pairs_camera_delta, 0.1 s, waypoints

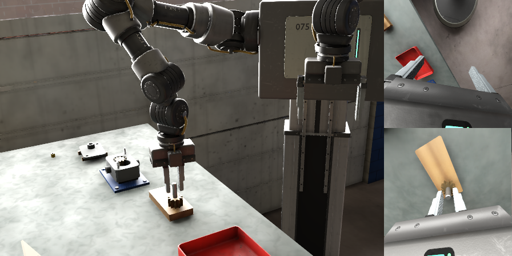R -47 154 1144, 4 93 35, 97 -13 22, 24. L 301 -32 957, 4 94 35, 97 4 -23, 110. Base. Camera 619, -4 -94 -35

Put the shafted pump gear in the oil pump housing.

R: position x=+1 y=+4 z=+1 rotation rx=-0.3 ry=+0.1 rz=+0.0 | L: position x=+0 y=-1 z=+0 | base forward=+0 left=+0 turn_left=+0.0
